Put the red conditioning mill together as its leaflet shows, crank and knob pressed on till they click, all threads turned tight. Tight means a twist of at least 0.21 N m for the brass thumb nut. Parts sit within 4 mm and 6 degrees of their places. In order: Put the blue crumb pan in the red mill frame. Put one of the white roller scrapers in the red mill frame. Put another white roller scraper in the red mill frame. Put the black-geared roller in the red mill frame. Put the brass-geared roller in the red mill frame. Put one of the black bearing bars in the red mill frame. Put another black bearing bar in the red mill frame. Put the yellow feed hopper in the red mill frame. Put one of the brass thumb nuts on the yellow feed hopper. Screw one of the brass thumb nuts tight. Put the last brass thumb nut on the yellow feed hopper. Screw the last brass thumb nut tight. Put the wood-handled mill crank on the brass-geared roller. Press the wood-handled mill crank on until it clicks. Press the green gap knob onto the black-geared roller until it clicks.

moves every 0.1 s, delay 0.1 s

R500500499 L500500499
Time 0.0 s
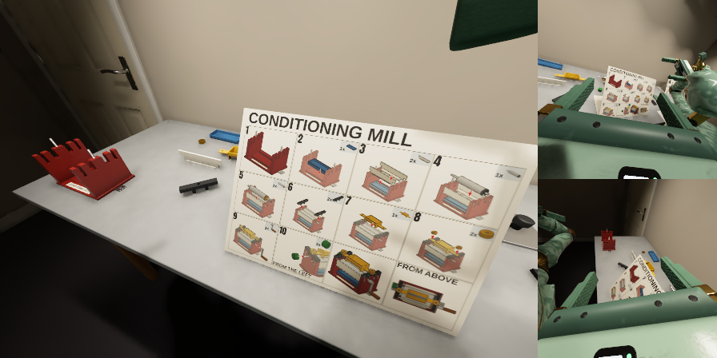C540 R524495283426529560550465579110e615530262 L437504267574508566566475429111e376548280 E511540

E491508
E473525
E455541
R500499500 L500499500 E453542
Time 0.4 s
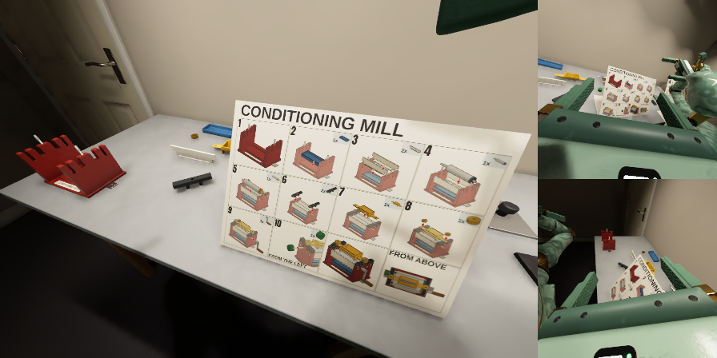C545 R519494286421529554544465583110e612529272 L434502262569508572572475435111e372546270 E506544

E468529
hold
hold
hold
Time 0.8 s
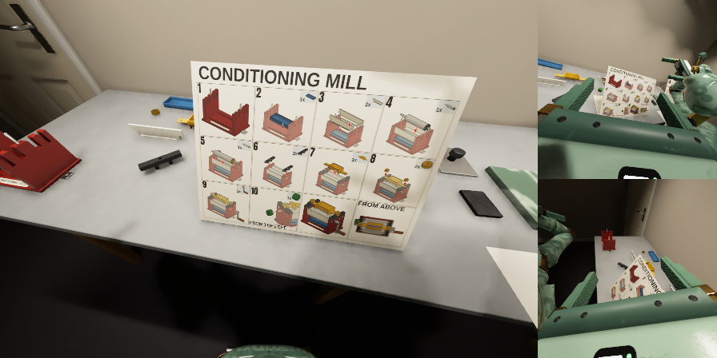C550 R513491289415529545534465587110e607527285 L431500256560508580578475443111e368544256 E500550

hold
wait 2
L497505504496500499470
L492511510491500497500
L485521519484500495500
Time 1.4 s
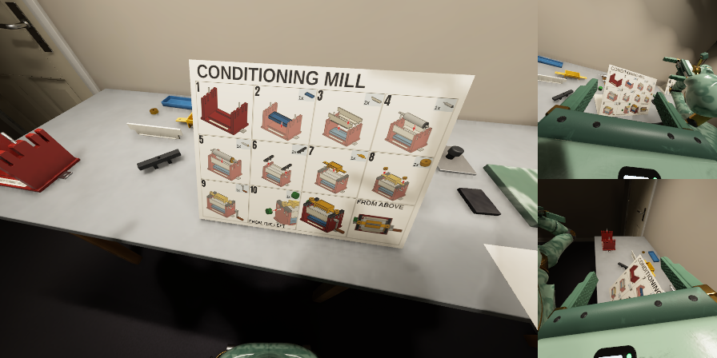C550 R513491289415529545534465587110e606527285 L429502258560511579578470445080e369547257 E500550

L479530527477499493500
L474537534470498491500
L471540536467498490500
L471541536467496491500e500538462
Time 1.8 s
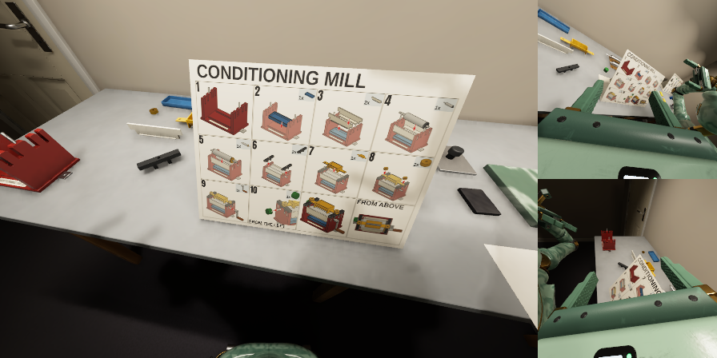C551 R513491289415529545534465587110e607527285 L420517271563533570572441463081e372566254 E500550

L471540536467493492500e494523454
L470535536468488495500
L470529536469483497500
L471524536471480499500
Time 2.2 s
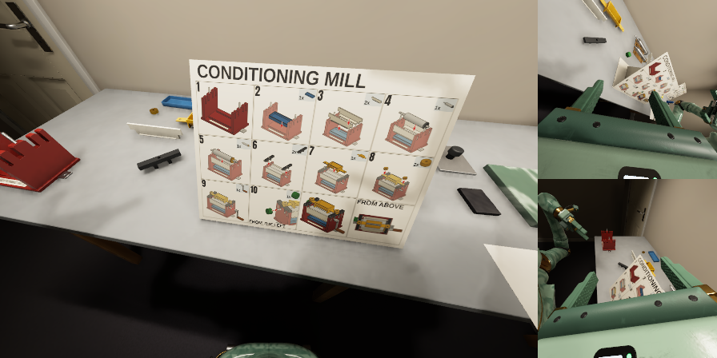C551 R513491289415529545534465587110e607527285 L407532286558558558568427505081e369570239 E500550

L471521536473478501500
L470520535475476503500
L471519534476475504500
L473517531479475504500e492461500
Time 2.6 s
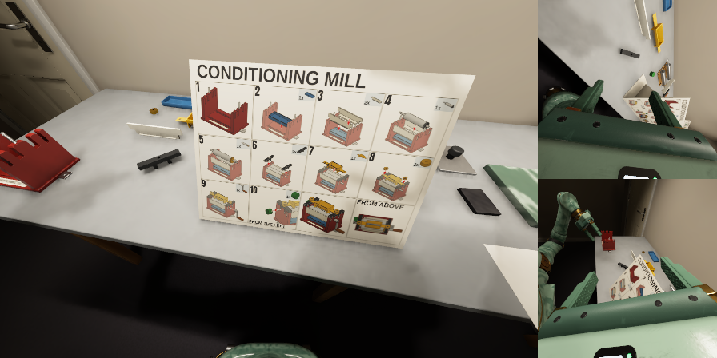C551 R513491289415529545534465587110e607527285 L396541301539579547560440552081e363555235 E500550

L475515528482475506500e493455496
Re499500500 L475513524485477507500e494433482
L478510520488479506500e501419479
L482507520490481505500e509426492
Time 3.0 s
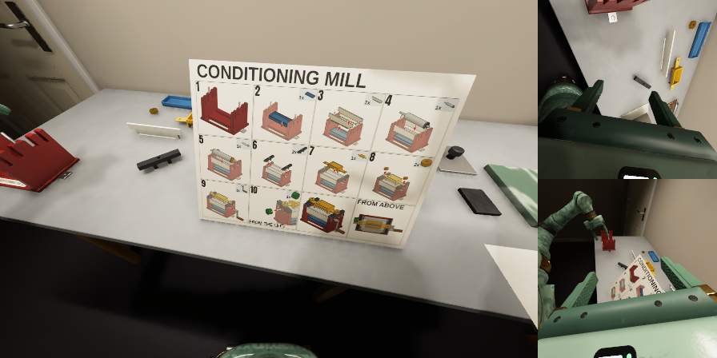C551 R513491289415529545534465587110e607526285 L386547311519592535543461581081e362528229 E500550

L483508522490480506500e514441511
L479511526488476508500
L475513529487473511500
L474513530487471513500
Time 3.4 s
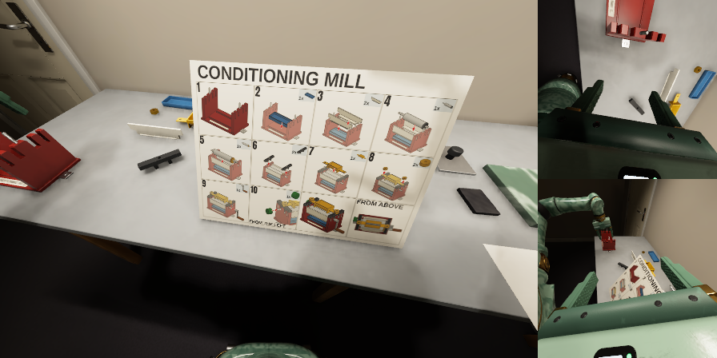C550 R513492289415529545534465587110e607527285 L377553322499598519516481597081e370506239 E500550

L475513528488472514500
L477512526489474513500
L482509522492478511500
L488505515495484508500
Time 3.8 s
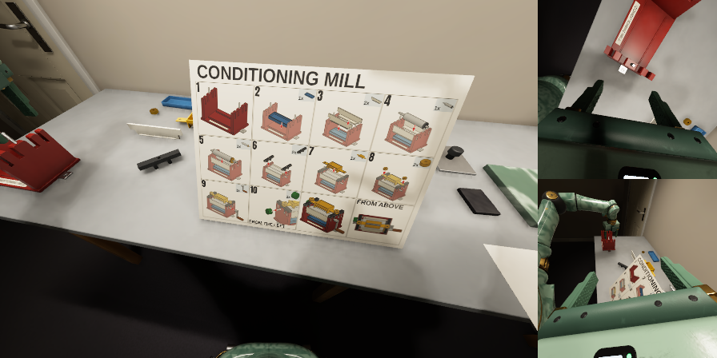C551 R513492289415529545534465587110e607527285 L367558332478598497480498598081e384498261 E500550

L493502508497490506500
R500499498 L497500504
hold
hold
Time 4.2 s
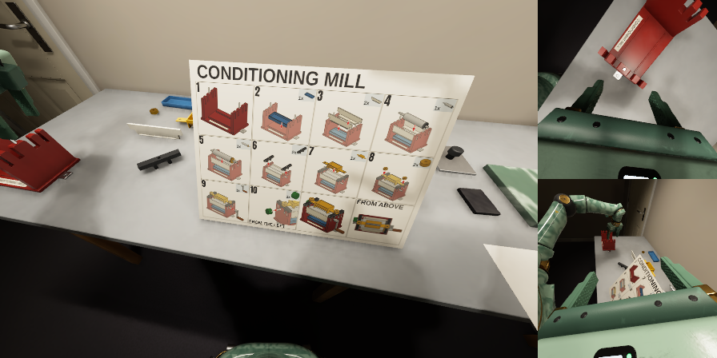C551 R513492289415529545534465587110e607527285 L365559335474596492472500596081e387499267 E500550

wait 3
L499499499
L499498498
hold
hold
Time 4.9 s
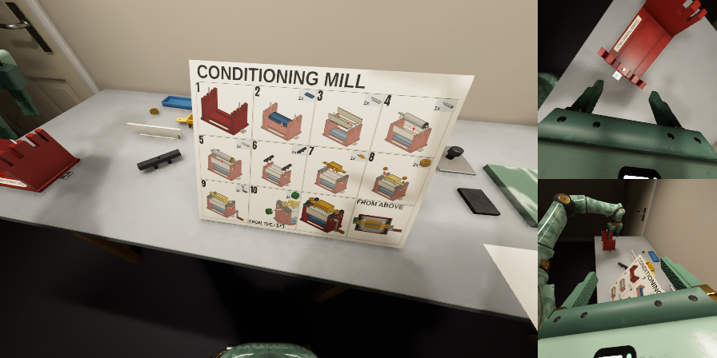C551 R513492289415529545534465587110e607527285 L365559334473596493472500596081e387499267 E500550

hold
R500498499 L500498500
R500493497e504492494 L500492499e505491500
R500485496501500500500e507483488 L500484498e510480500
R501478495e508477484 L501476497501500500500e513473500
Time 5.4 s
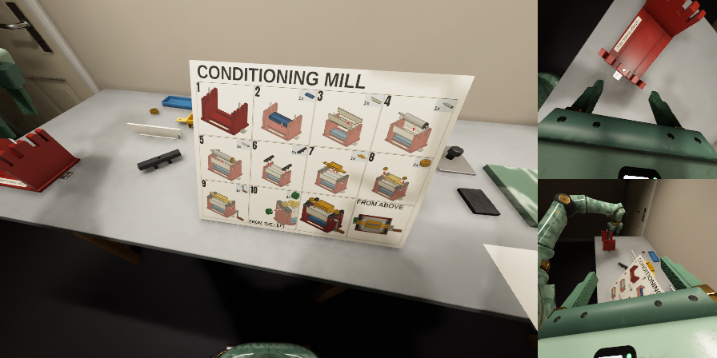C551 R513491289415529545534465587110e608524283 L365558335473596492472500596081e389496267 E500550

R501474496e505475485 L501472498e515472500
R500471499e503473486 L500470500e515473501
R500473500e503474487 L500473500e513475502
R500476500e503477488 L500476499e511478502
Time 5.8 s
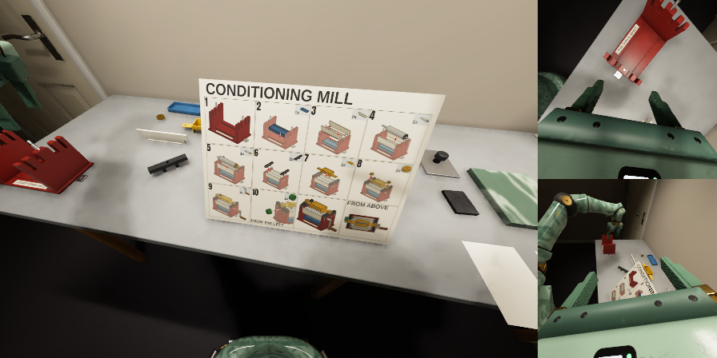C551 R513490294415528545534464587110e610523283 L365556340474596493472499596081e395495273 E500550

R500477500e503478489 L500477499e509480501
R500477500e502478489 L500476501e507483501
R501478500e502478489 L500477501e504486501
R500478501e502479489 L500479500e502488501
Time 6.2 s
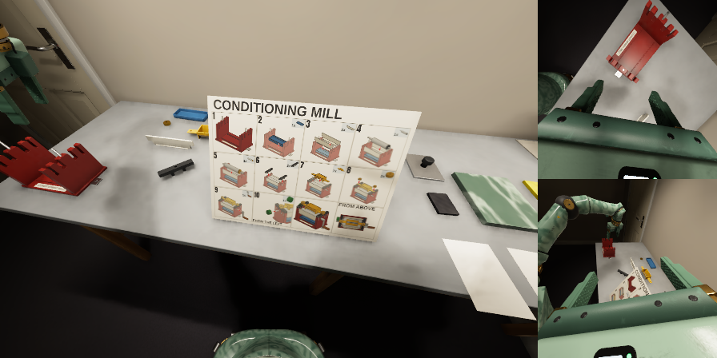C551 R513490299415528545534464587110e611524284 L365557346474596493472499596081e398498280 E500550

R500481502e503481490 L500482500e501490501
R500488502e503486491 L500489501e501493502
R500496502499500500500e503493494 Le499497502
Re501498498
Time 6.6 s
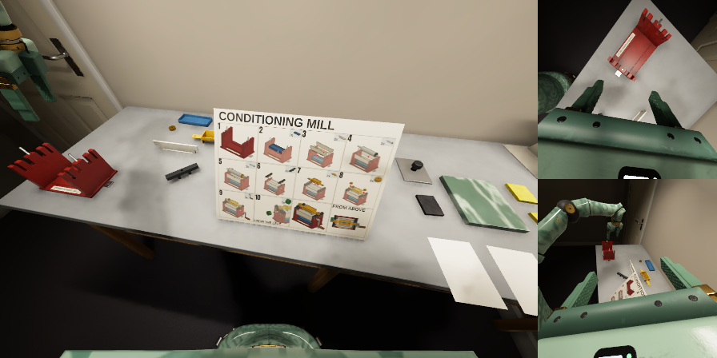C550 R513492304415528545534464587110e612527285 L365559350474596493472500596081e399504284 E500550

L500500500500500500500
hold
hold
hold
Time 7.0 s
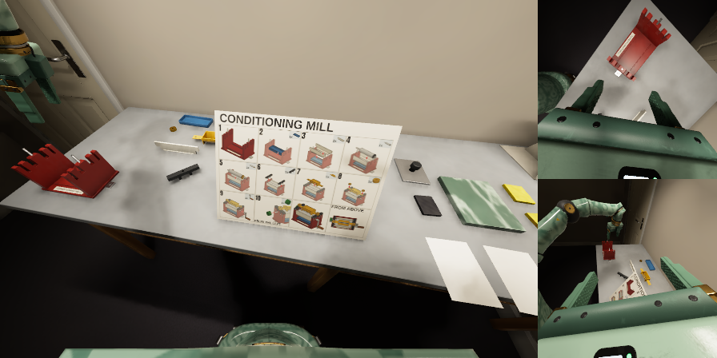C551 R513493305415529544534465587110e612527285 L365560350474596493472500596081e399504284 E500550

B502504494
B506511485
B510518474
B514525464
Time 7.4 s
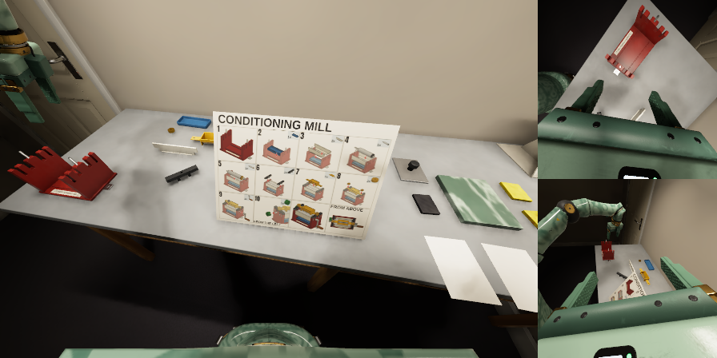C550 R513493305415528544534465587110e611527284 L365559351474596493472499596081e398504287 E500550

R500499500 B517531455
B520536447
B523539441
B525542438
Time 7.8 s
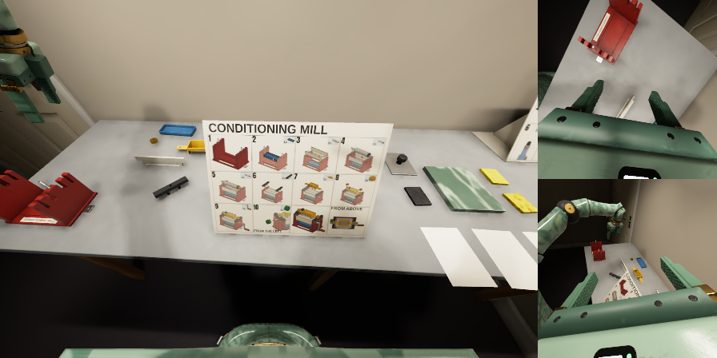C550 R513493305415528544534465587110e611527284 L365560351474596493472499596081e398504288 E500550

B525543437
B525543437
B524541439
B522538445
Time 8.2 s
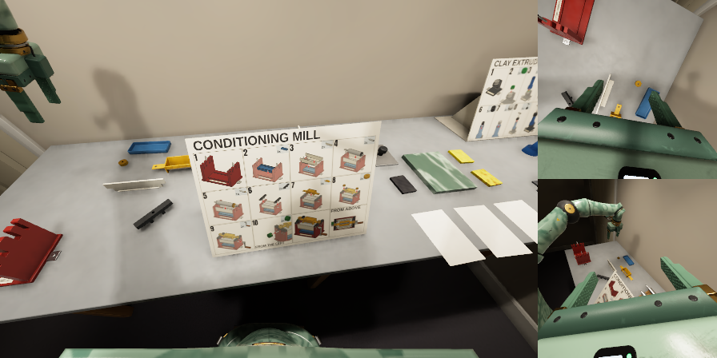C550 R513493305415529544534465587110e612527283 L365560350474596493472500596081e399504288 E500550

B519533451
B516528459
B512522469
B508514480
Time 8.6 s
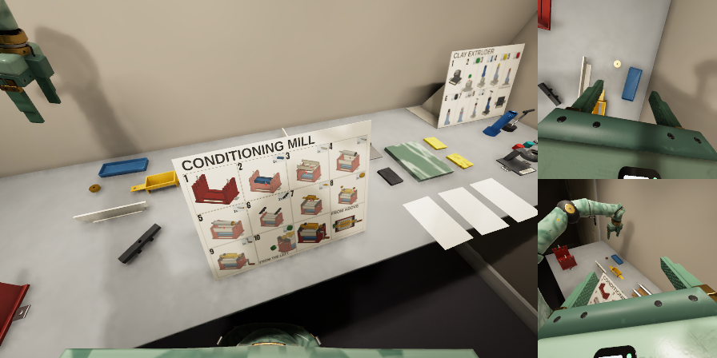C551 R513493305415529544534465587110e612527284 L365560350474596492472500596081e399504286 E500550

B504506491
hold
hold
hold
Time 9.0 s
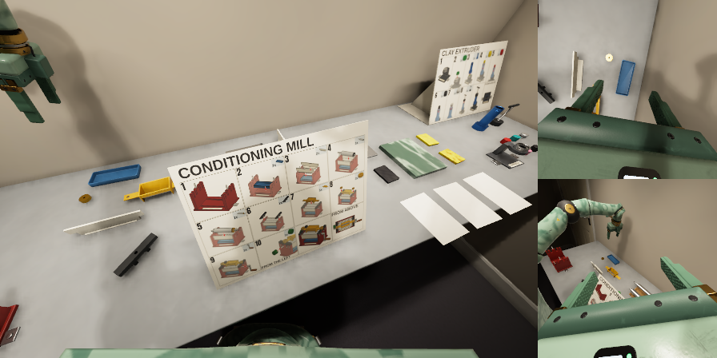C551 R513493305415529544534465587110e612527285 L365560350474596493472500596081e399504285 E500550

hold
hold
hold
hold
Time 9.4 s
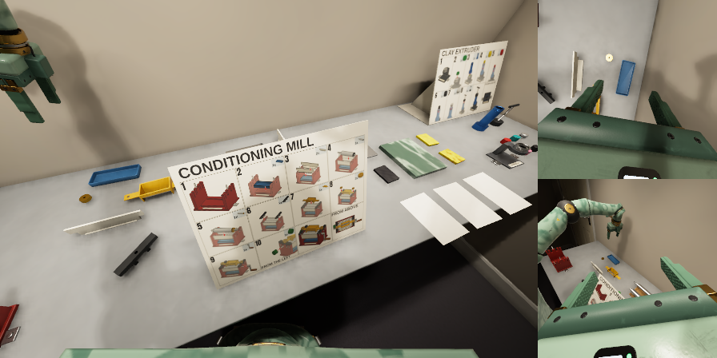C551 R513493305415529544534465587110e612527285 L365560350474596493472500596081e399504284 E500550

hold
L499508500
L499519501e492510500
L498535502e485521502
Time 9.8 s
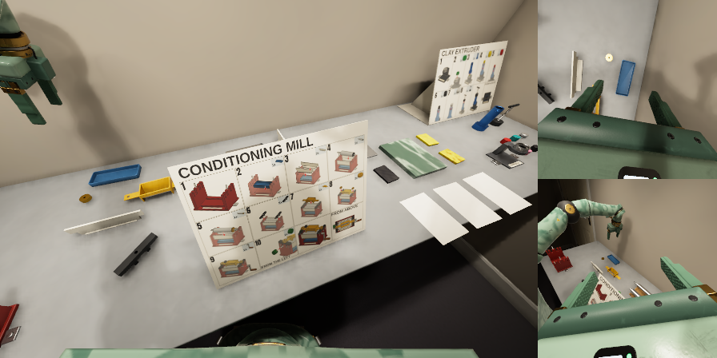C550 R513493305415529544534465587110e612527285 L365563351474596493472500596081e397506285 E500550

L496547504e486527504
L495556505
L496558505
L496557504
